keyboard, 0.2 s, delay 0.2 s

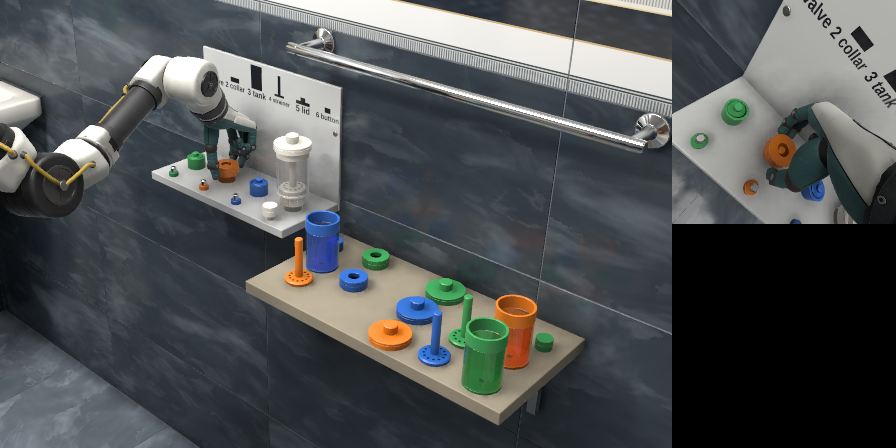R -192 672 1520, 0 100 -1, 48 0 88, 51, tips 15 14 124, 24 80 126, 6 80 125, -10 40 66, -21 39 60. Base. Camera 760, 1 46 89, 100 -2 0

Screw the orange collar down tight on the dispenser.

> q19 x6 thumb 0 5 0 index 1 -5 0 middle 0 -5 0
